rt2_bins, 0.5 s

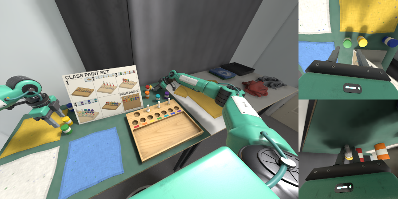R 782 -362 19, 44 56 -70, -79 61 0, 23. L 604 274 111, 1 -1 -100, 99 -17 1, 56. Base. Camera 133 -33 532, 69 -29 -66, -39 -92 0

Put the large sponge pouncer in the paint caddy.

0 128 128 128 128 128 128 207 128 128 128 128 128 128 126 128 128 128
